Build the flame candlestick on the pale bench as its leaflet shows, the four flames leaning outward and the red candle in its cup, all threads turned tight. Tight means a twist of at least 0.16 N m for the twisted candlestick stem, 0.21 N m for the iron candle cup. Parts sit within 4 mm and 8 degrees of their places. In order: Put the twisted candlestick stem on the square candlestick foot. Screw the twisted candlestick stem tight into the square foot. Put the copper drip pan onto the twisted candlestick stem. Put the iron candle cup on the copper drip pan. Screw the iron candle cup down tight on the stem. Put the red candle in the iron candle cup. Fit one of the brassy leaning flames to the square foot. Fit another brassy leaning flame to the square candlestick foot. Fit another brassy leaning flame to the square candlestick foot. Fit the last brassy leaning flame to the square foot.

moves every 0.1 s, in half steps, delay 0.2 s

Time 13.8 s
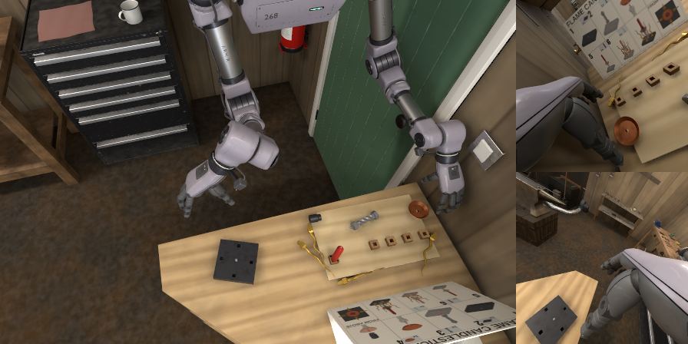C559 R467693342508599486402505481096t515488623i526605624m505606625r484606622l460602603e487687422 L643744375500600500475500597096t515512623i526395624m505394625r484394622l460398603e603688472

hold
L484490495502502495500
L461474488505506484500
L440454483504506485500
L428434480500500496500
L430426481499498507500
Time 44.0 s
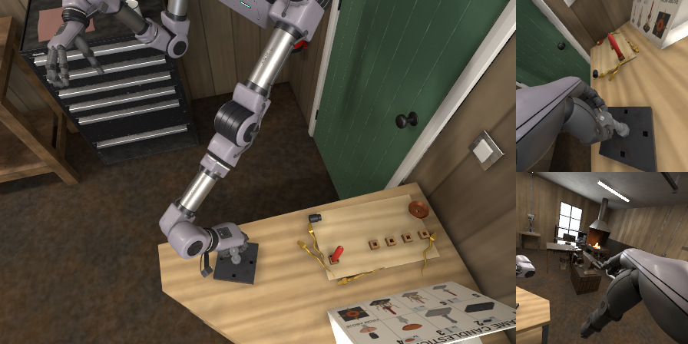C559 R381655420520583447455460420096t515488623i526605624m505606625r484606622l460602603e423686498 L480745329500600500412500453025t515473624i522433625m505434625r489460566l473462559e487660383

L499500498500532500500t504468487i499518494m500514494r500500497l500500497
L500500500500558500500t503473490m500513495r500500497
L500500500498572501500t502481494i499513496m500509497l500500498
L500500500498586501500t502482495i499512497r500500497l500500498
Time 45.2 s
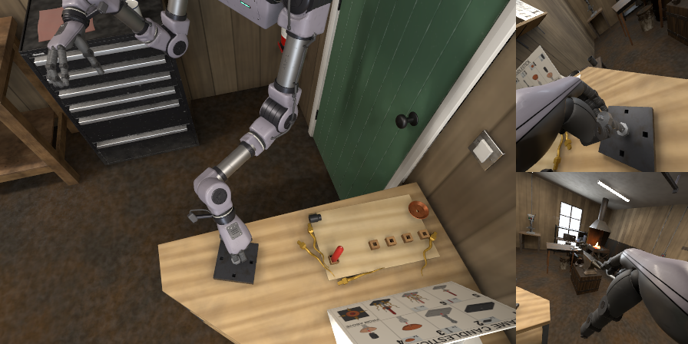C559 R381655420521583447455460420096t515488623i526605624m505606625r484606622l460602603e423686499 L480745329501600501468499595023t515473624i522435625m505436625r488458556l472460551e520690419

L500500500501608502500t502482495i499511497m500507498
L500500500501606502500t502481494
L499500498501606502500m500507497
L499500498502606504500
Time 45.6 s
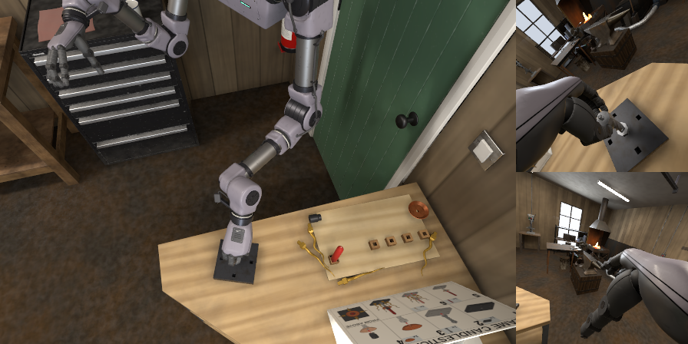C559 R381655420521583447455460420096t515488623i526605624m505606625r484606622l460602603e423686498 L480745329501600500546499589023t515473624i522435625m505436625r488457556l472460551e538690417

L499500498502608504500t501482495
L502500499502608504500m500506498
L500500500503608501500
L501500497503610501500
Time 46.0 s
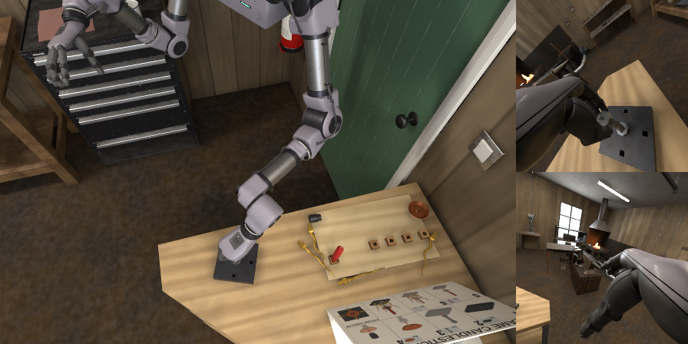C559 R381655420520583447455460420096t515488623i526605624m505606625r484606622l460602603e423686498 L480745329501600499595499531022t515473624i522435625m505436625r488457556l472460551e546683402

L501500497503606501500
L501500497503608501500
L499500498503602501500
L499498498502590499500t501484495i499511497
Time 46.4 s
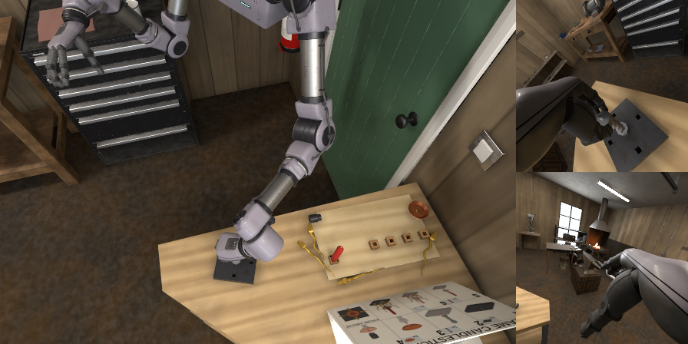C559 R381655421520583447455460420096t515488623i526605624m505606625r484606622l460602603e423686498 L480745329500600499588499452022t515473624i522435626m505436625r488457556l472460551e532676386

L499498498502574499500m500506498
L499498498502564499500t500485496
L500498500501540497500t500484496
L498498501501516497500
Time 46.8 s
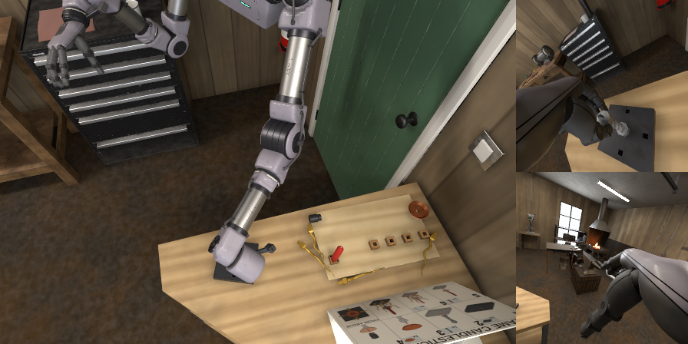C559 R381655420520583447455460420096t515488623i526605624m505606625r484606622l460602603e423686498 L480745329499600500547500412022t516472624i522434626m505435625r488457556l472460551e510665375

hold
Lt501486496i499509497m500505498
Lt500492498i500506498m500503499
Lt500497500i500502500m500501500
